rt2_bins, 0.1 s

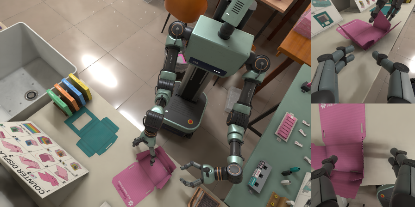R 723 -130 46, 44 5 -90, -46 -84 -27, 119, tips 0 -69 145, 12 68 147, -12 67 147. L 737 91 56, 34 -84 -42, -94 -30 -16, 40, tips 0 29 145, 12 -28 147, -12 -28 147. Base. Camera 950 -100 1039, -46 -8 -89, -39 91 12

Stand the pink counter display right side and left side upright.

0 128 128 128 128 128 128 39 128 132 130 128 126 129 128 126 129 128 128 128 128 128 128 175 128 128 128 128 128 128 128 128 128 128 128 128
